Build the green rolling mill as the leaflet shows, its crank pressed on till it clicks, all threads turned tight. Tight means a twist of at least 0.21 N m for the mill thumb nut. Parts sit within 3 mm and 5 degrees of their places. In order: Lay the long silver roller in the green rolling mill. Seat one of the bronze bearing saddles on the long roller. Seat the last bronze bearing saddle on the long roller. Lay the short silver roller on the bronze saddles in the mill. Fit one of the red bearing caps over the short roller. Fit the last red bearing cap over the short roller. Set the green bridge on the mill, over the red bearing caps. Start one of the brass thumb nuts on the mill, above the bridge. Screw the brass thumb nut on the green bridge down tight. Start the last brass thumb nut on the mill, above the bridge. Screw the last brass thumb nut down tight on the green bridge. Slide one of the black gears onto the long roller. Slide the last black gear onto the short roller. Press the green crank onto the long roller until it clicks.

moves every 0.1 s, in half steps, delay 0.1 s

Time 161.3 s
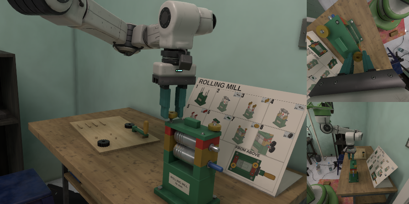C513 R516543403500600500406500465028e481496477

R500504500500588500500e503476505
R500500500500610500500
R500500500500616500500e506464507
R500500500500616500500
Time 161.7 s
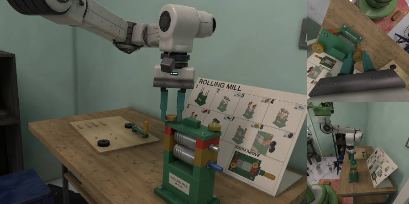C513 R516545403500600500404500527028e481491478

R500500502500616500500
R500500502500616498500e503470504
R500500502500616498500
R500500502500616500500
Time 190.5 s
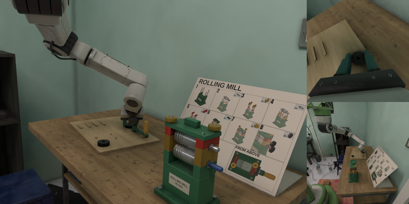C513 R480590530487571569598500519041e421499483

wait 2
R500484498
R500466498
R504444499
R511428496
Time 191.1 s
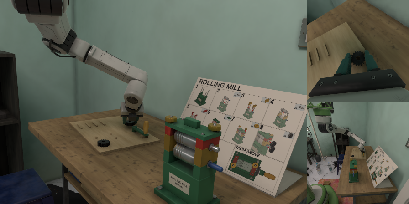C513 R480584530487571569598500519041e419495484

R532416487498504502500
R551410479495508505500
R570416471491514506500
R578426463487520507500
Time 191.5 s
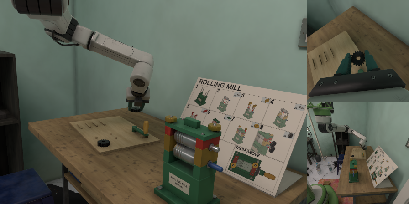C513 R488568527488572568599503515041e421487486

R584436454485526507500
R587442445485528505500e547456510
R585448437485532505500
R579452430485534505500
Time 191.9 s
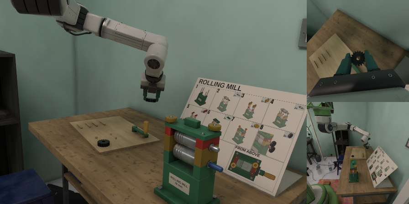C513 R508554515498580560599508492041e432476489

R573456419485536507500
R567460412485538507500
R557464404486540509500
R548468400488542511500
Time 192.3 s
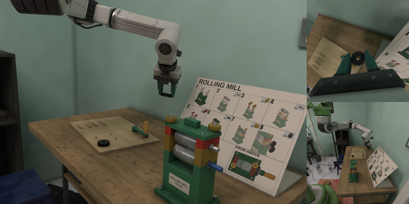C513 R520547499508585552594511468041e439472490

R539470394491542514500e549474498
R530474391491542516500e552470495
R524476389491544516500
R519480386491544514500
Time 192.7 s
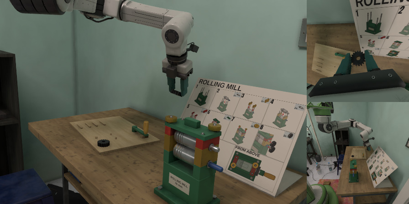C513 R528541477513590542578517440041e449466489

R513478385491542514500
R508482384491542514500
R506484384493542516500e565486486
R504486385493542516500e572488481
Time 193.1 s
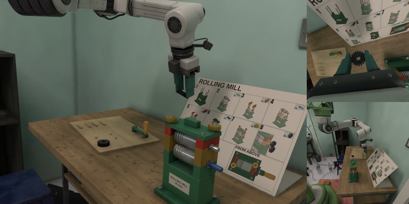C513 R531537453515594532553519418041e460463487

R502488385494540518500e579490475
R500488385494538520500
R502488383496538519500
R502490385496536519500
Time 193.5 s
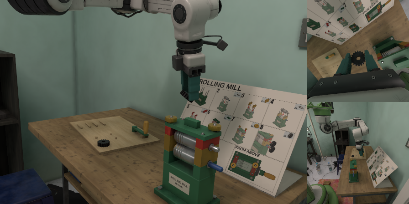C513 R531534428511596524525521405041e477461482

R504492385494532520500e596502443
R509492386494528518500
R517494386495526513500
R526496388496524511500
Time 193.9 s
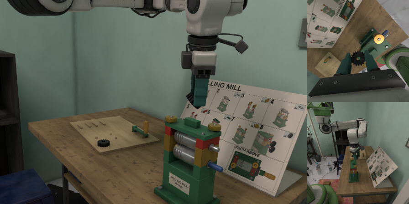C513 R533533404503598519499519402041e497462470

R535498395502524512500
R541502403513524512500e591496387
R541512422526526517500
R534522440537530521500
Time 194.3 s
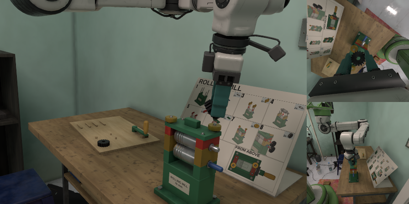C513 R540533383497597524480523405041e517464450

R525534456542530526500e563486354
R522538467543530528500e548474351
R517544476541528530500e534498362
R513554483540526533500e523540379
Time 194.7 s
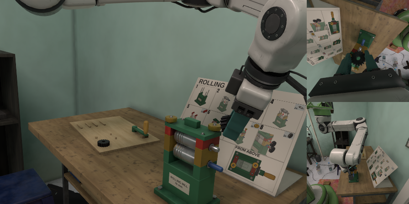C513 R546542373486581557451544425041e532462413

R505560493535522531500e514562401
R498562500530518526500
R493552506520512516500
R493538508508506509500
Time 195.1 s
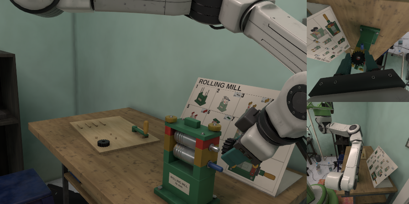C513 R546553373481564574434548442041e534472398

R495520505
R498506502500500500500
hold
hold
hold
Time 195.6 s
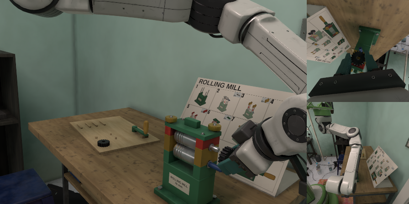C513 R546557374481563576432547444041e534477396

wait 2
R500508502
R503520504
R506532507500500502500e498518492
R506538509e498520490
R504534509
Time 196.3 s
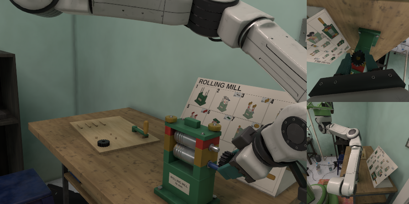C513 R546561374480562576432547444041e534479395

R502526508
R497514507
R495504507
R495498507
